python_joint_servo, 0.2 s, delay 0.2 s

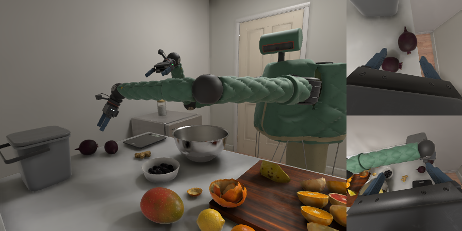R joints 73 22 -43 108 -117 70 17, 813 86 1299, 52 75 -41, 82 -58 -2, 110. L joints 96 26 -96 65 65 -75 -109, 1102 214 1044, 50 24 -83, 47 -88 3, 89. Torso joints 635. Camera 712 1186 1283, 1 -98 -20, -100 0 -5
right.servo_j([1.268, 0.383, -0.750, 1.876, -2.037, 1.214, 0.303])
right.gripper.move(0.110)
left.servo_j([1.677, 0.451, -1.682, 1.127, 1.137, -1.305, -1.894])
left.gripper.move(0.089)
torso.move(0.635)

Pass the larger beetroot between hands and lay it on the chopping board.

right.servo_j([1.263, 0.385, -0.751, 1.882, -2.040, 1.211, 0.304])
left.servo_j([1.627, 0.430, -1.701, 1.069, 1.074, -1.178, -1.977])
torso.move(0.639)
